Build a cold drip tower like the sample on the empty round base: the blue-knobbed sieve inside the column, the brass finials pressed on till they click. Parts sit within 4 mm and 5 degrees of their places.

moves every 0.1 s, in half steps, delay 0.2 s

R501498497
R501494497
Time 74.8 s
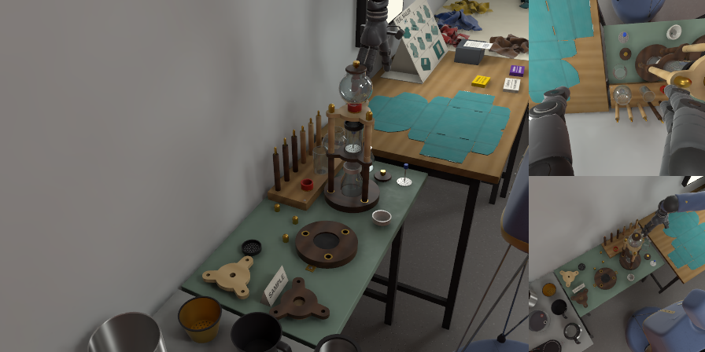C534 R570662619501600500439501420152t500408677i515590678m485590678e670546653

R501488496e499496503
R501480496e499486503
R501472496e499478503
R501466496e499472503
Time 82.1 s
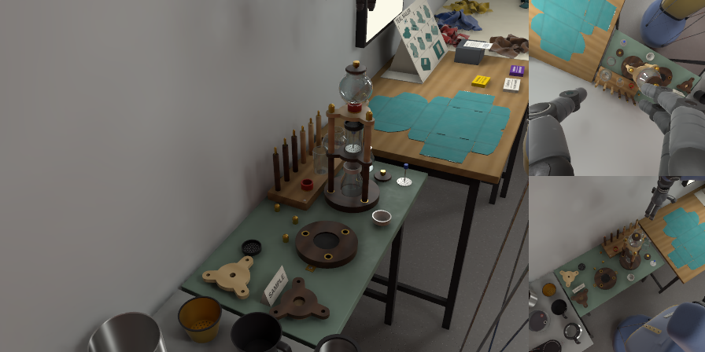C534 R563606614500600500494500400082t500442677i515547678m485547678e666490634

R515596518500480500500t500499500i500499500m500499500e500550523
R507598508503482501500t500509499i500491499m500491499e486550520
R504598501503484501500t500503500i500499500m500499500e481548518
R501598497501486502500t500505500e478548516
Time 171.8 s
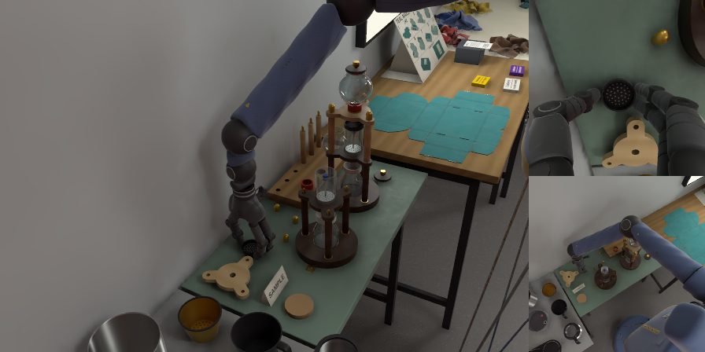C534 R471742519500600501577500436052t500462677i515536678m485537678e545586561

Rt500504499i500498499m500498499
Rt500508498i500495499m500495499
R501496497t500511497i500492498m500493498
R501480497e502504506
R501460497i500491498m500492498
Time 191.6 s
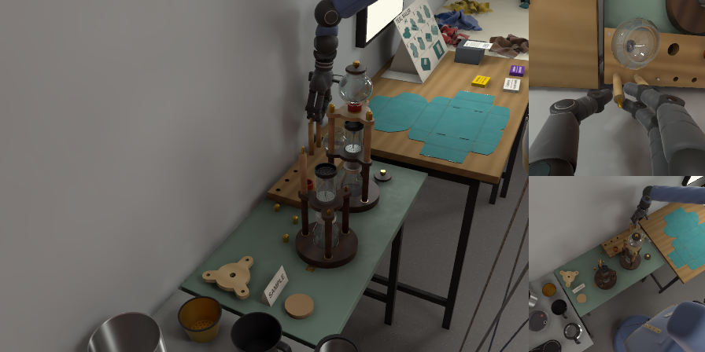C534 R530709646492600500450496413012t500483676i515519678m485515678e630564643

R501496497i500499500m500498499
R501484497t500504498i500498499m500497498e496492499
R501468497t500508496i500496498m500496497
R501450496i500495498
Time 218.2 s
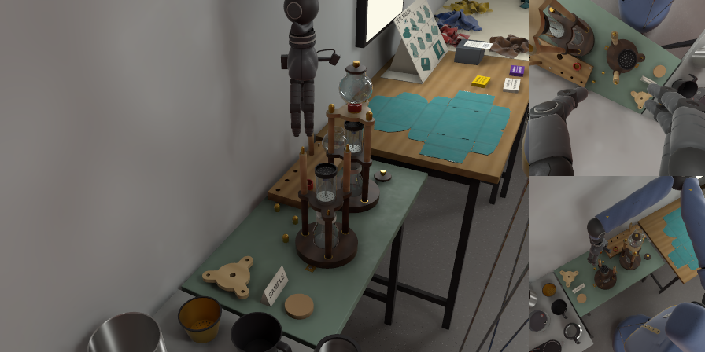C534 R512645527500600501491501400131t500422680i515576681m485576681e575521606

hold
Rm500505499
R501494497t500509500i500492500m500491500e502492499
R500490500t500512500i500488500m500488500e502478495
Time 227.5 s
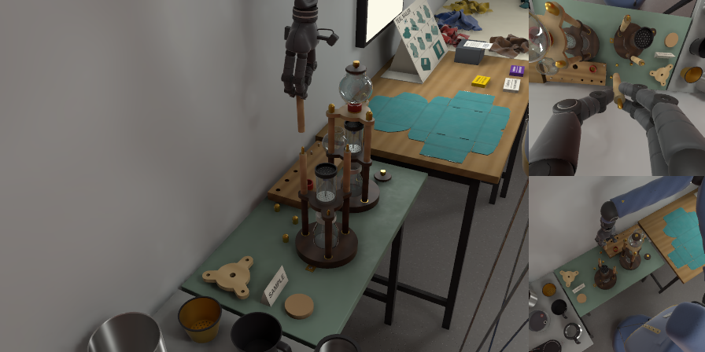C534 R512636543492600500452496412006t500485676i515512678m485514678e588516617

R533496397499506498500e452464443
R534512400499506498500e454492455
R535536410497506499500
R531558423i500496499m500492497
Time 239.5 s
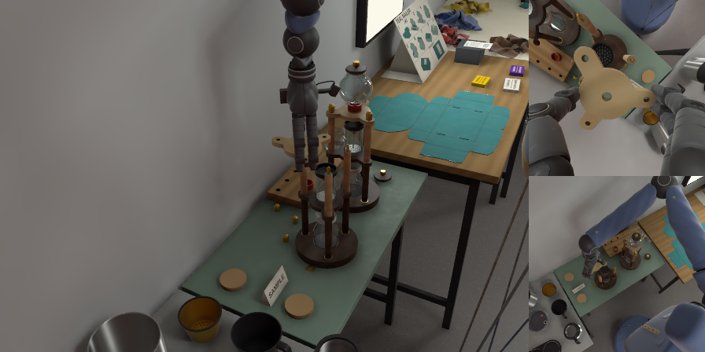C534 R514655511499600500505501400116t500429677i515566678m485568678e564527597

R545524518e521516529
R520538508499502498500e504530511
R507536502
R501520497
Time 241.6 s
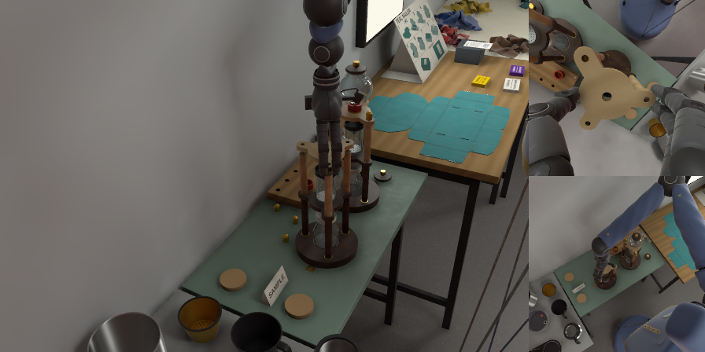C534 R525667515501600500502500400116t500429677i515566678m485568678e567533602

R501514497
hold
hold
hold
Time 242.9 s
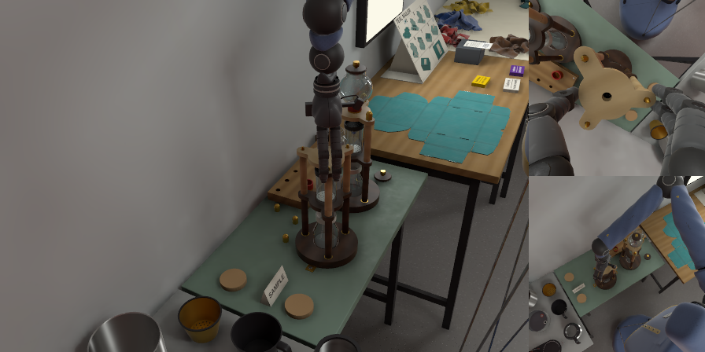C534 R525669515501600500502500400124t500425677i515570678m485572678e567535602

R501470497t500496500e508478504
R503466497e508480504
R501468497e508482505
R501478496
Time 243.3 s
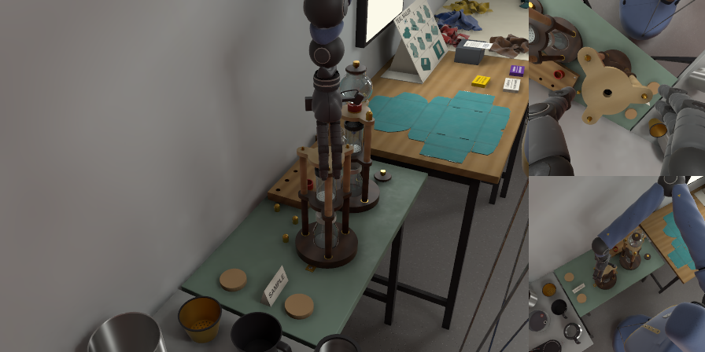C534 R525665516500600500502500400139t500418677i515579678m485580678e568531602

hold
hold
hold
R494486496t500509500i500492500m500493500
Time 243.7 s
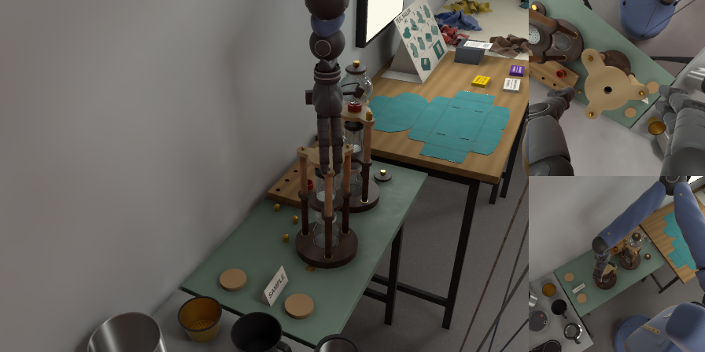C534 R525662515500600500502500400139t500418677i515579678m485580678e568529602

R485472495499502498500t500513500i500489500m500489500
R468464495499504498500i500489500m500489500
R452464492499506498500t500507500i500489500m500489500
R442470491499506498500t500504500i500489500m500489500
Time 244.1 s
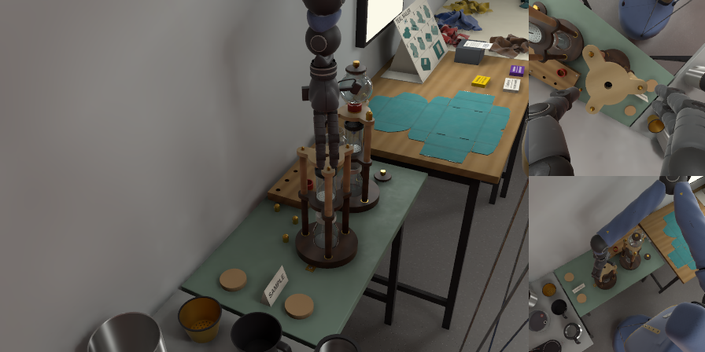C534 R521657515501600499501499400118t500429677i515570678m485571678e568527601

R437478491499506496500t500504500i500489500m500489500e484490480
R434484494497508497500t500506500i500489500m500489500e480498475
R434488499497510497500t500508500i500488500m500489500e481502477
R439496507499510498500t500509500i500488500m500489500
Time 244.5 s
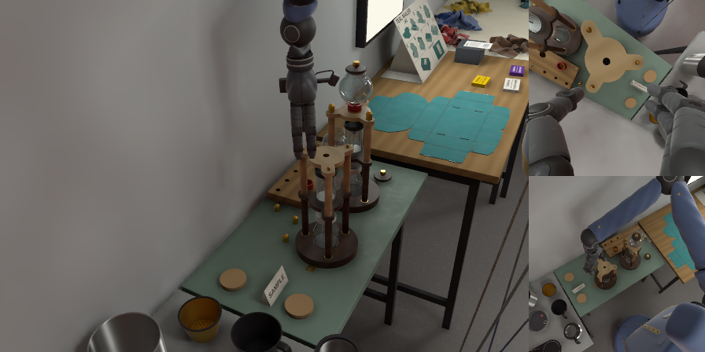C534 R506652514504600497494497400097t500436677i515555678m485556678e564524596

R442504517499508498500t500509500i500488500m500489500
R452516526499508496500t500509500i500488500m500488500
R464528536499510496500t500508500i500488500m500488500
R482538543499510498500t500511500i500488500m500488500
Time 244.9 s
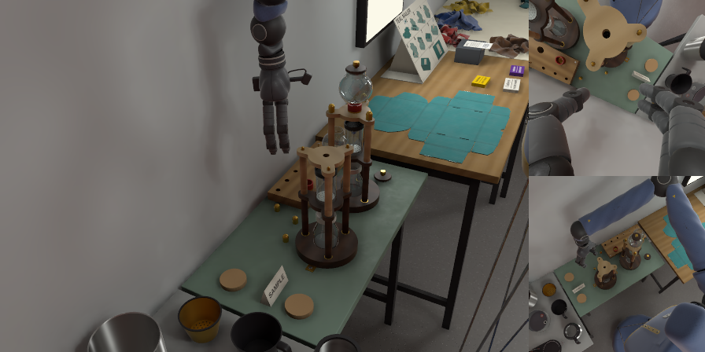C534 R495654518507600496488497401076t500445677i515543678m485545678e561527593

R495542544497510499500t500512500i500489500m500487500
R507546542499508498500t500512500i500494500m500494500
R512546540499508498500t500512500i500496500m500494500e511528519
R516550537499508498500t500512500i500498500e511534519
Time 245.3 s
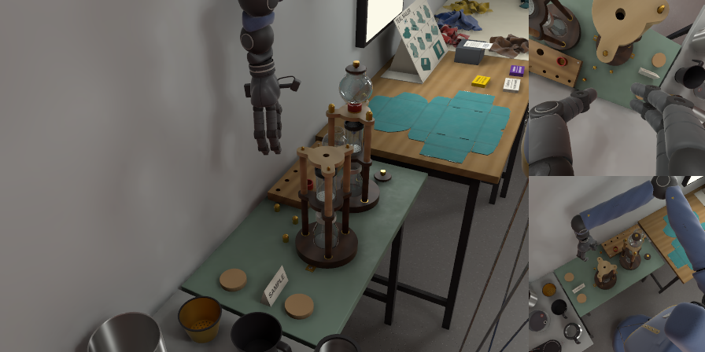C534 R493663528509599494481496402049t500459677i515530678m485531679e563534597

R514550533499508498500t500504499i500495499m500494499e511538519
R518552532499506498500t500503500i500499500m500499500
R520554531499506498500t500505499i500497499m500497499
R517554528499504498500t500512497i500493498m500493498
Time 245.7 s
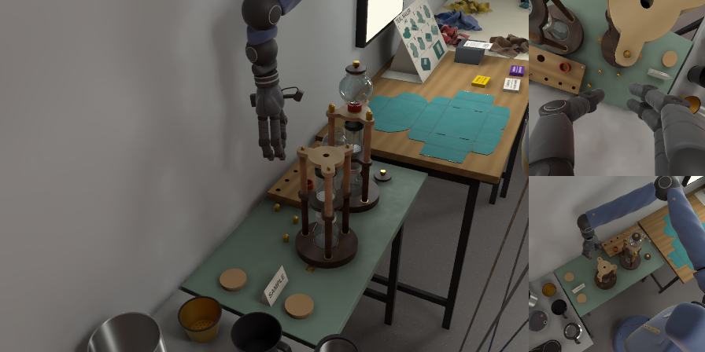C534 R496675536511599492476495403037t500467676i515527678m485527678e565541601

R515556524t500502500i500499500m500499500
R516556522i500503501m500503501
R516558520m500505501e505534507
R515560518
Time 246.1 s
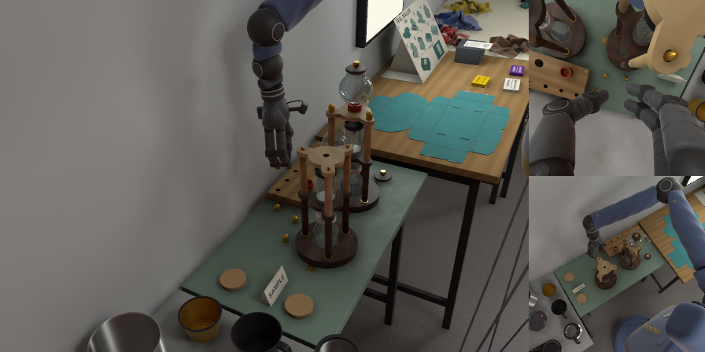C534 R500690543512599491474495404031t500472676i515526678m485526678e568550605

R512558515
R511562513
R508560510
R507562508e492542490
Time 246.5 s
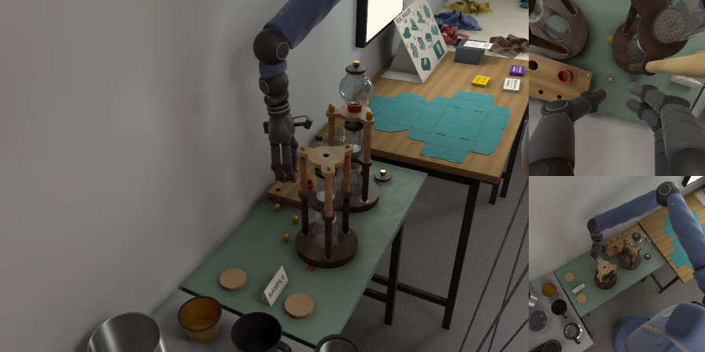C534 R502702546512599491474495404034t500471676i515528678m485528678e569558605

R506564506
R506564504
R507562502
R505560502
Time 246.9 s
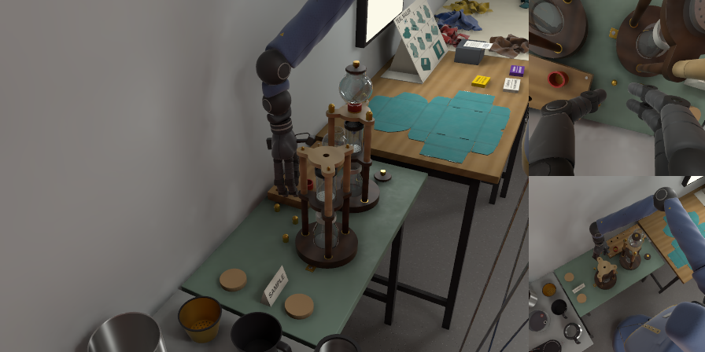C534 R503716548512599491474495404034t500471676i515528678m485528678e568567604

R503558501
R500548500503502501500e489536481
R501534497
R501518496
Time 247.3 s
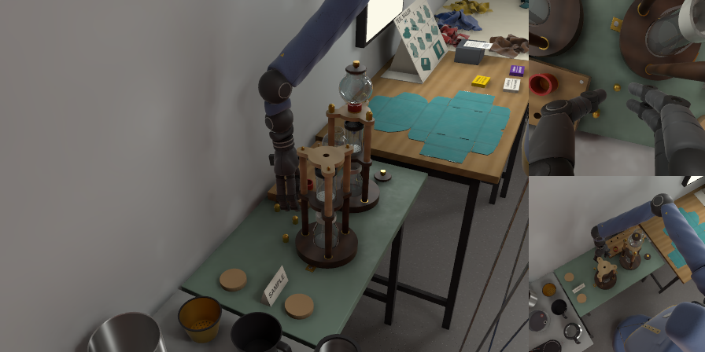C534 R504729549512599492474495404034t500471676i515528678m485528678e567576601

hold
hold
hold
hold
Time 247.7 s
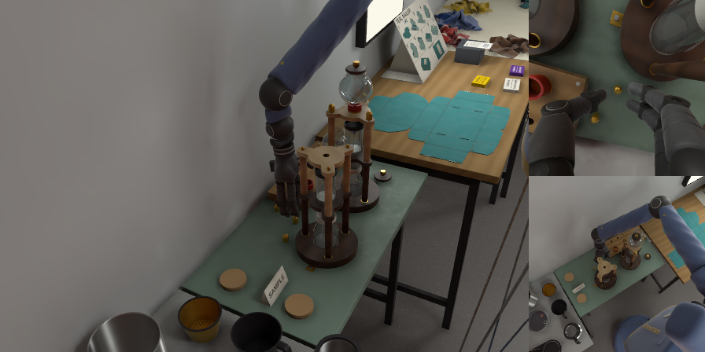C534 R504732549512599492473496404034t500471676i515528678m485528678e567577600

hold
R501506497t500504500i500495500m500495500
R501518497
R503530497499498498500t500505500i500494500m500495500
R503536497t500504500i500494500m500495500
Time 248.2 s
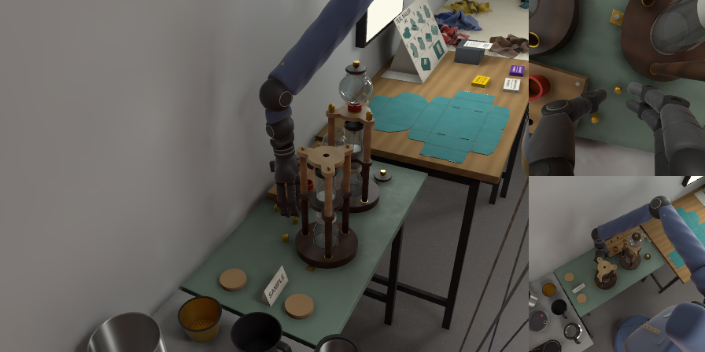C534 R504734549512599492473495404028t500474676i515525678m485525678e567579600

R501532497500500500500t500504500i500495500m500495500
R501522497t500504500i500494500m500495500
R501510497t500504500i500494500m500495500
R501502497t500504500i500494500m500495500
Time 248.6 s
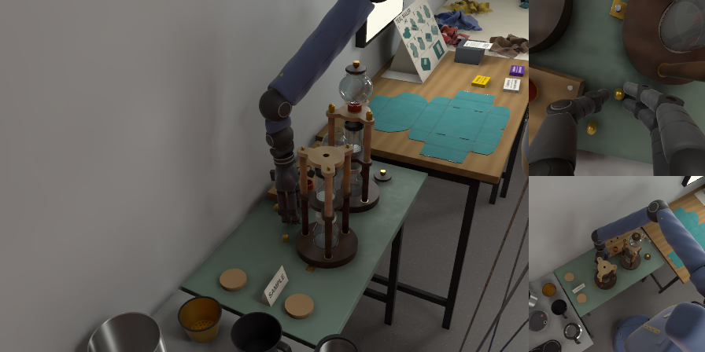C534 R504741549513599492474495404018t500479676i515518678m485519678e566584597

Rt500504500i500494500m500495500
Rt500504500i500494500m500495500
Rt500499500i500494499m500495500
Rt500501500i500498499m500499500
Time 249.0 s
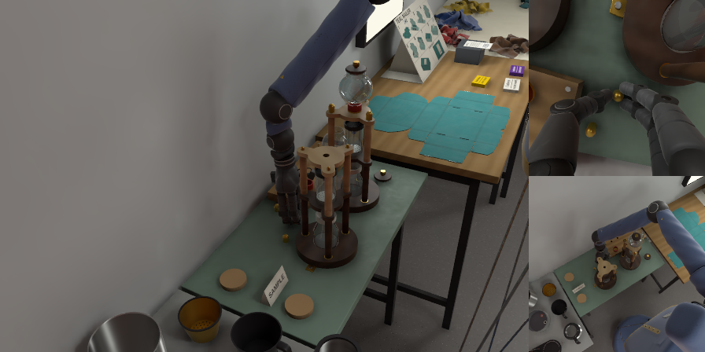C534 R504741549512599492474495404009t500482677i515512679m485515678e566584597

Rt500504498i500497498m500498498
R502498499t500508497i500496498m500496498
R499484498t500509497i500494498m500495498
R496464495e494476502
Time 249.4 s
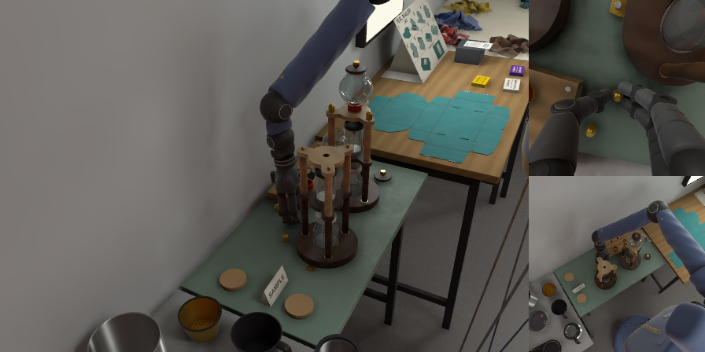C534 R504741549512599492474495404007t500483676i515511678m485514678e566585597

R480442486500498500500t500506498e485462495
R463428475t500506498i500493497m500495498e474460482
R447420466500496500500
R441420462500496500500
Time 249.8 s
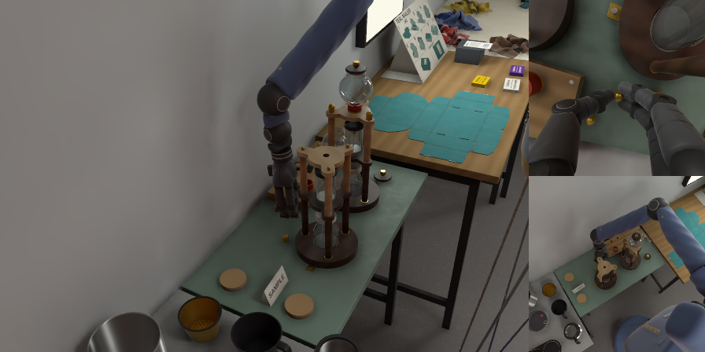C534 R498728546512599492475495403005t500484676i515511678m485513678e564577597

R441418462500496500500
R443416459500494500500
R449412459502494499500e463450456
R455408459502494499500e469448460
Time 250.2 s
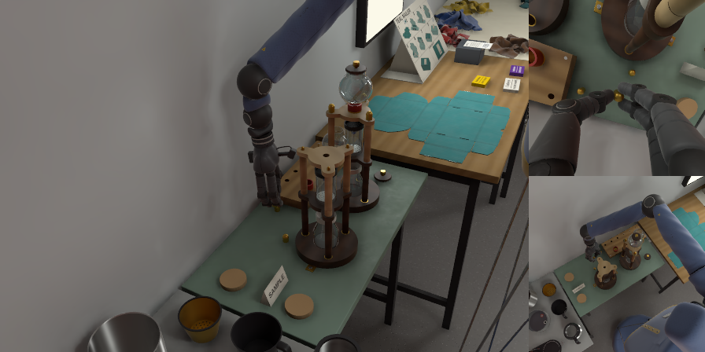C534 R487713539512599492478495403005t500484676i515511678m485513677e557567590

R465404462500494500500e476444470
R479402467500494500500e485444482
R498396471501494502500
R520400474500494500500
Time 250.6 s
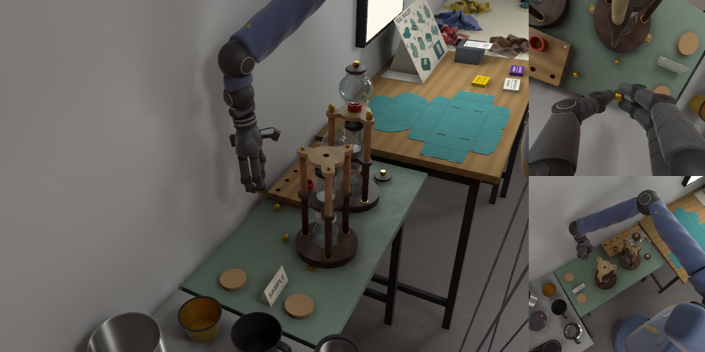C534 R479693531512599493483495402005t500484676i515511678m485513677e552554585

R538402482500494500500e519436523
R554408491499494498500e525436529
R568416494499494498500e533446537
R576424498e539454543
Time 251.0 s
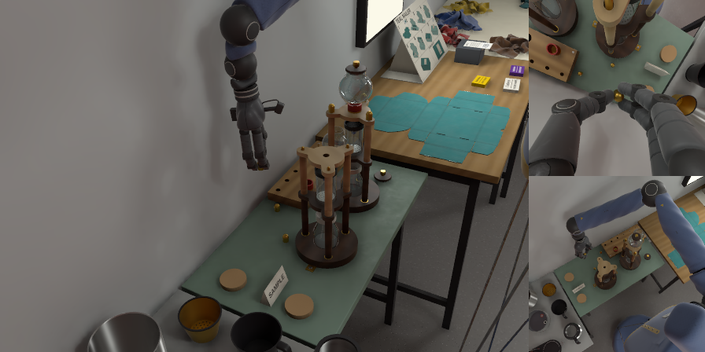C534 R486672527511599494487495401005t500484676i515511678m485513677e557539590

R582436504499496498500e544458546
R583444506499496498500
R570460504
R552482502499498498500
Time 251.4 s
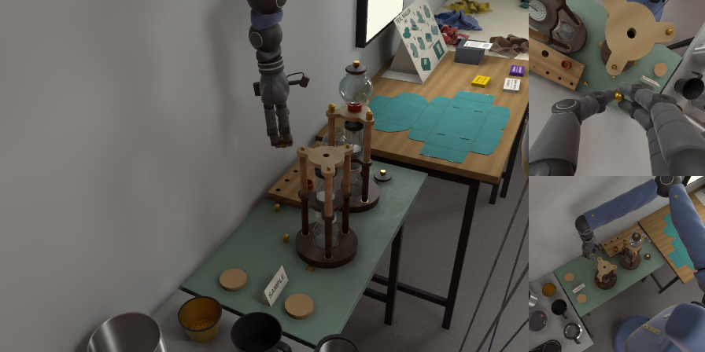C534 R503658528511599494490495401005t500484676i515511678m485513677e567529601

R528508500
R509522497
R501518496
R501506497501500497500
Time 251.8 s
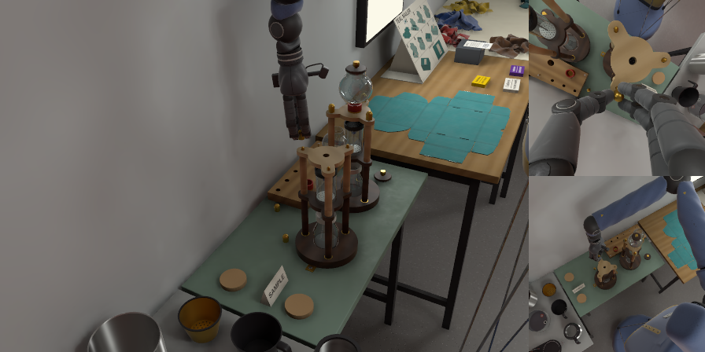C534 R510658529511599494491495401005t500484676i515511678m485513677e571529605

R503498497
R503496497500500500500
R503498497
R503502497501500502500
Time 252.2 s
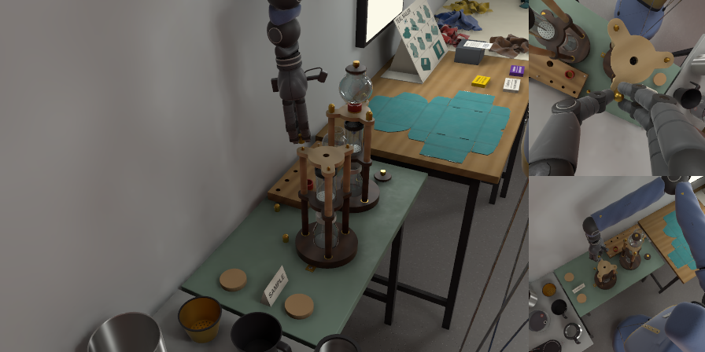C534 R510659529512599494491495400005t500484676i515511678m485513677e570530604

R502504495499500504500
R504504494500500506500
R505504496501500508500
R505508496500502506500
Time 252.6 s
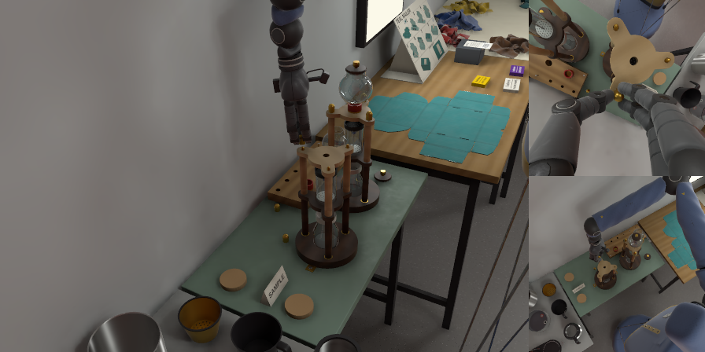C534 R510660529509599494491495400005t500484676i515511678m485513677e571530606

R505512496499502504500
R503514497
R499514498e497506499
R499508496e497502497
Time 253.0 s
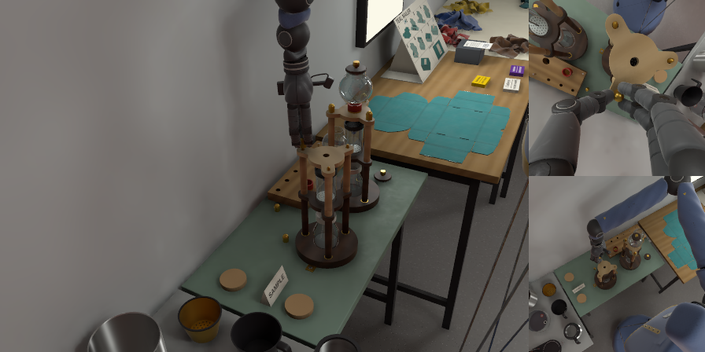C534 R511663529506600494491495401005t500484676i515511678m485513677e572533607

Re501504502
hold
hold
Rt500505498i500496498m500497499
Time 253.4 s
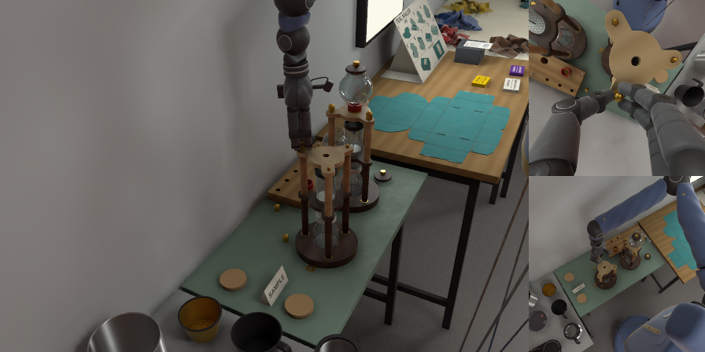C534 R511664529506600494491495401005t500484676i515510678m485513677e572533607

R501496497t500502500i500498500m500499500
Rt500499500i500501500m500501500
Rt500498500i500502500m500502500
R501496496t500496500i500503500m500503500
